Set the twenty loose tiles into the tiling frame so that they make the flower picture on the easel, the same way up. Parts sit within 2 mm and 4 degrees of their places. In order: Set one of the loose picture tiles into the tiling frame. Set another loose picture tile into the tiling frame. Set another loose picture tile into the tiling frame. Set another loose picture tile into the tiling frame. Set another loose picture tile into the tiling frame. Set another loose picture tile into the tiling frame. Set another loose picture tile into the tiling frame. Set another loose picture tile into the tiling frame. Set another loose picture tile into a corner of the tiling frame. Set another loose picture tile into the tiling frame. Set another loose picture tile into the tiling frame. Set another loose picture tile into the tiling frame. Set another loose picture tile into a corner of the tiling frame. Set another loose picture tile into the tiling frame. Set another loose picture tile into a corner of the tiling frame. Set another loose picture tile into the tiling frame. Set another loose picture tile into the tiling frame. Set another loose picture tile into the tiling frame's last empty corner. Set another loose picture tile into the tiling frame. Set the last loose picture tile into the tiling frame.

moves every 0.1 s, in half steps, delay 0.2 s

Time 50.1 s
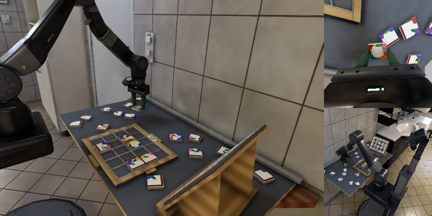C523 R472607493500600500419500559050e419476470

R484498377500514500500
R486498377498514501500
R486498377498514501500
R486498377500514500500
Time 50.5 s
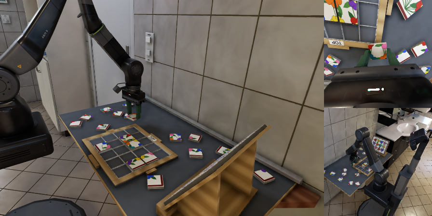C523 R468607465500600500426500568050e420470456

R484504377500514500500
R484510377498514499500
R486518385498514499500
R488524400498512499500
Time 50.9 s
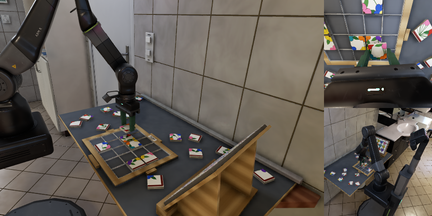C523 R466608441500600501433499574050e422467445

R491524424498508499500
R494518457
R497510482500502500500
hold
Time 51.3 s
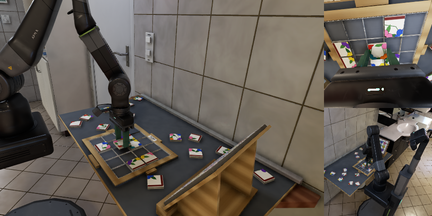C523 R463613421500600500439500579050e429470432

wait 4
R498498501
hold
hold
R498498501
hold
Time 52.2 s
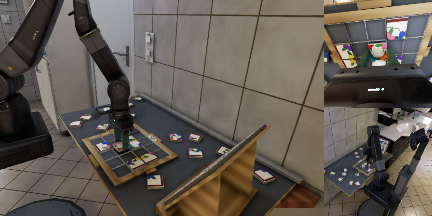C523 R463614421500600500440500580050e429470432

R498500501
R498508499
R498518499
R498518499
R498512499
R498504499
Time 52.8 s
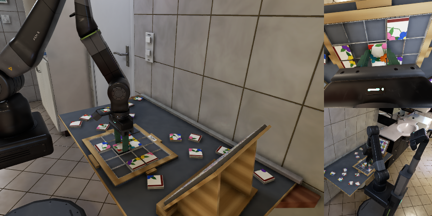C523 R463617421500600500440500580050e432472433

hold
hold
R498500501500500500515
hold
hold
